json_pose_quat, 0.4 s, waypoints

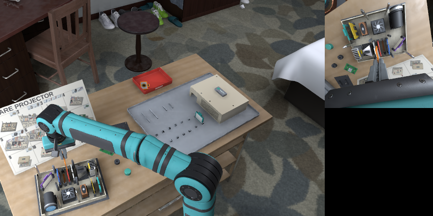R 677 81 168, 0 -1 -100, 56 83 0, 3. Camera -11 498 1216, 35 -60 -72, -83 -55 6
{"arm": {"position": [0.677, 0.081, 0.168], "rotation": [0.001, 0.294, 0.956, -0.002], "gripper": 0.003}}

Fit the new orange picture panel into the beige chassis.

{"arm": {"position": [0.688, 0.104, 0.097], "rotation": [-0.002, 0.300, 0.954, 0.002], "gripper": 0.000}}
